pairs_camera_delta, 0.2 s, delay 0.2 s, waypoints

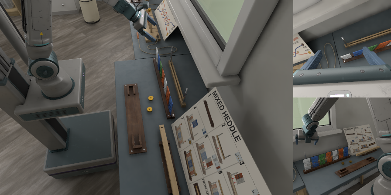R 38 -357 959, 71 35 61, -6 90 -44, 110. Camera 790, -1 -61 -79

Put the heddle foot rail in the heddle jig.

position x=+13 y=+13 z=+22 rotation rx=-8.9 ry=-3.6 rz=-7.7
